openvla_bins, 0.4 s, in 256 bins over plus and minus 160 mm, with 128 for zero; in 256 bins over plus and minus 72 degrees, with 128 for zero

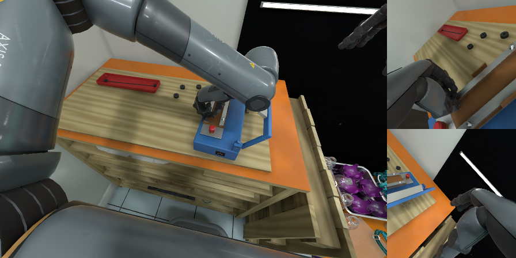R 389 -166 327, 0 61 80, -6 -79 60, 96, tips 17 -13 122, 29 106 123, 6 107 125, -18 107 121. L 54 -58 507, 0 60 80, 91 34 -26, 15, tips 17 -32 124, 25 -63 125, 6 -64 124, -14 -43 57. Base. Camera 481, 0 -60 -80

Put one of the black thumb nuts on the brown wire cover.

128 128 128 128 128 128 255 128 128 128 128 128 128 128 128 128 128 128 128 128 128 128 128 155 163 0 129 123 125 128 131 127 128 131 127 128 128 128 128 128 128
